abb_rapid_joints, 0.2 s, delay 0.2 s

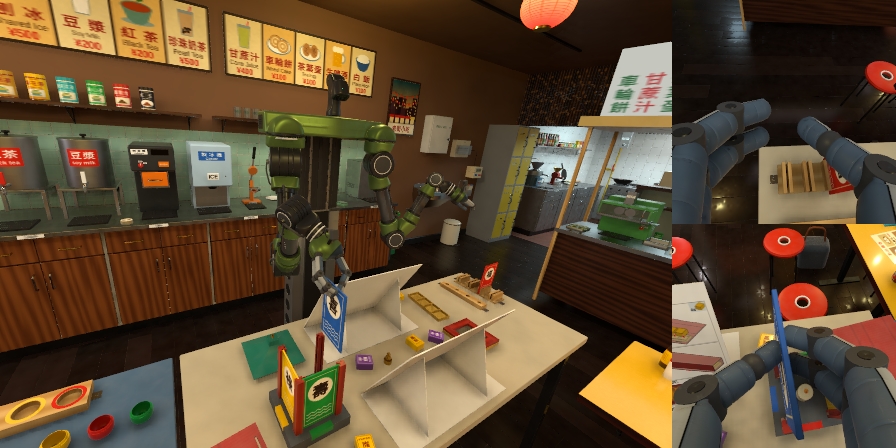R joints 16 16 130 45 -101 85, 609 -279 362, 76 -13 -64, -9 -99 9, 0, tips 0 -8 144, 12 7 146, -12 7 146. L joints 72 13 142 30 -93 100, 264 684 410, 9 82 -56, 99 -10 0, 20, tips 0 19 145, 12 -18 147, -12 -18 146. Torso joints 659. Base. Camera 1111 -590 722, -82 49 -31, 49 87 7
T_ROB_R: MoveAbsJ [16.0,15.9,129.6,45.1,-100.7,85.1], vmax, fine, tool0;
T_ROB_R: g_MoveTo 0.0;
T_ROB_R: Set_thumb [0.0,-7.9,144.2];
T_ROB_R: Set_index [11.5,6.5,145.9];
T_ROB_R: Set_middle [-11.5,6.6,145.8];
T_ROB_L: MoveAbsJ [72.2,12.6,142.0,30.1,-93.4,100.0], vmax, fine, tool0;
T_ROB_L: g_MoveTo 20.1;
T_ROB_L: Set_thumb [0.0,18.9,145.4];
T_ROB_L: Set_index [11.5,-18.3,146.7];
T_ROB_L: Set_middle [-11.5,-18.2,146.2];
Set_torso [658.6];
Set_base [0.0,0.0,0.0];

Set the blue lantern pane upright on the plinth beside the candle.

T_ROB_R: MoveAbsJ [15.9,14.0,128.9,44.4,-98.9,83.3], vmax, fine, tool0;
T_ROB_R: Set_thumb [0.0,17.8,129.5];
T_ROB_R: Set_index [11.5,-17.3,132.0];
T_ROB_R: Set_middle [-11.5,-16.2,132.8];
T_ROB_L: Set_thumb [0.0,18.9,145.9];
T_ROB_L: Set_index [11.5,-18.5,146.5];
T_ROB_L: Set_middle [-11.5,-18.1,146.8];
Set_base [-0.1,0.1,0.0];
